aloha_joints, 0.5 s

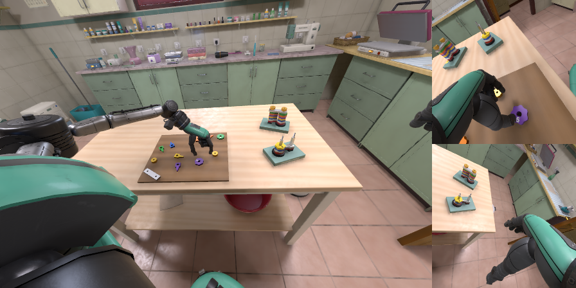R joints 106 47 -62 125 -102 106 -108, 417 -107 1144, 0 0 -100, 100 0 0, 96, tips 15 -12 123, 21 106 124, 4 106 125, -13 107 122, -28 104 102. L joints 71 82 -77 89 125 -61 -55, 455 377 860, -17 -13 -98, -61 79 0, 32, tips 15 -14 125, 15 -80 126, 7 -43 74, -10 -40 66, -22 -39 60. Torso joints 233. Base. Head 34 34. Camera 133 50 1292, 60 46 -65, 56 -83 -8
[1.242, 1.428, -1.340, 1.558, 2.176, -1.071, -0.961, 0.33, 0.015, -0.014, 0.125, 0.015, -0.080, 0.126, 0.007, -0.043, 0.074, -0.010, -0.040, 0.066, -0.022, -0.039, 0.060, 1.852, 0.812, -1.076, 2.190, -1.788, 1.854, -1.878, 1.00, 0.015, -0.012, 0.123, 0.021, 0.106, 0.124, 0.004, 0.106, 0.125, -0.013, 0.107, 0.122, -0.028, 0.104, 0.102, 0.233, 0.000, 0.000, 0.000, 0.597, 0.601]

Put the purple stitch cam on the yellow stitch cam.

[1.224, 1.393, -1.324, 1.438, 2.219, -1.257, -1.226, 0.34, 0.015, -0.014, 0.125, 0.015, -0.080, 0.126, 0.007, -0.043, 0.073, -0.010, -0.040, 0.066, -0.021, -0.039, 0.060, 1.852, 0.813, -1.076, 2.191, -1.787, 1.855, -1.878, 1.00, 0.015, -0.012, 0.123, 0.021, 0.106, 0.124, 0.004, 0.106, 0.125, -0.013, 0.107, 0.122, -0.028, 0.104, 0.102, 0.233, 0.000, 0.000, 0.000, 0.598, 0.601]
